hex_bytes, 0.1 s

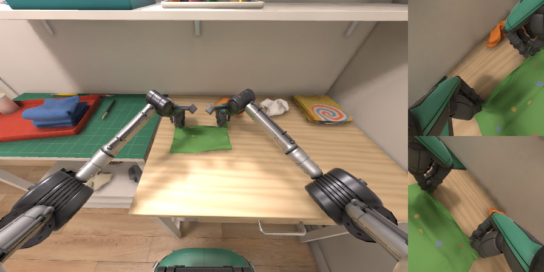R 76 429 478, 0 100 4, -30 -4 95, 0, tips 15 40 123, 20 48 125, 5 48 125, -13 47 121, -28 49 109. L -106 429 471, 0 100 3, -17 3 -98, 0, tips 13 -39 125, 23 -49 125, 2 -50 126, -13 -47 122, -28 -49 109. Base. Head 0 36. Camera 456, 0 73 68, 100 0 0

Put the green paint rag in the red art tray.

8077F27BB7E97FC801FFF80080080080080080080080080080080080080080080080380C7B88177FD7FAFFF80080080080580C7F0800800800800800800800800800800800800800800
